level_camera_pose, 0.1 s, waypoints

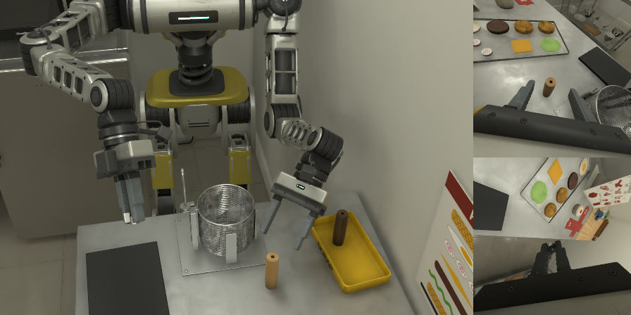R -174 733 696, 18 71 -68, 71 -58 -41, 14. L 91 916 813, -44 63 -64, -82 0 57, 67. Camera 1891, 0 65 76, 100 0 0
R456683424518571432571442459014 L523729453456563436418500557067

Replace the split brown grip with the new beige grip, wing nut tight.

R457683424518571432571442459000 L523730453
